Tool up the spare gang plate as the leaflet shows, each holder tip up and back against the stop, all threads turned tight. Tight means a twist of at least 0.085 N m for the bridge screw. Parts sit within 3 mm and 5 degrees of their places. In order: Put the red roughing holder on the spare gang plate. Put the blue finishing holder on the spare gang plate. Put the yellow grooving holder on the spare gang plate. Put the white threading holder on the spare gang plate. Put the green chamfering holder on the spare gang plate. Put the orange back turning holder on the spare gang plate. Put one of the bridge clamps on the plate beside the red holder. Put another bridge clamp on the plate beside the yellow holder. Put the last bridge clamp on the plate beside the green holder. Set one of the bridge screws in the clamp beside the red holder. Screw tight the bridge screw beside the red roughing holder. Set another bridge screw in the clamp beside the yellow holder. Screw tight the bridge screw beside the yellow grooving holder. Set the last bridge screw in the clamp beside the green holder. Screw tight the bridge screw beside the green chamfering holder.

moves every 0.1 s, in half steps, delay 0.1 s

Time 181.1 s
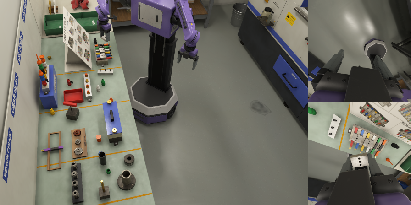C550 R437794637500600500428500570047e441692706 L571781562500600500416500553094e548691634

B472502502
B484502504
hold
hold
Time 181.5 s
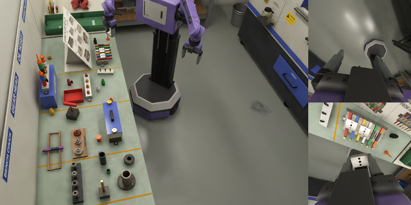C550 R444794648500600500428500570047e448692717 L578781573500600500416500553094e555691645

hold
hold
hold
hold
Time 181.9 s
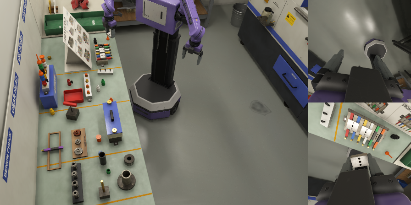C550 R443794646500600500428500569047e448692716 L579782572500600500415500553094e555691645

hold
hold
hold
hold
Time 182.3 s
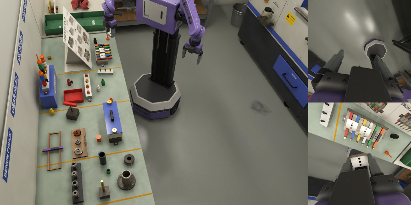C550 R443794647500600500428500570047e448692716 L579781572500600500415500553094e555691645

hold
R478500513500512500500 B500500500
R454504525500524500500
R427514538500540500500
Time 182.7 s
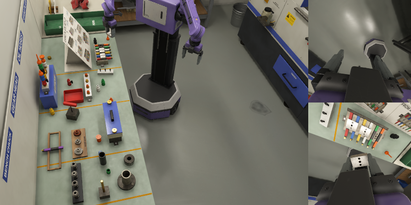C550 R443794647500600500429500570047e448692716 L579781573500600500415500553094e555691645

R416528547500550500500
R416546547500556500500
R426564541500560500500
R442584532501556502500e480518458
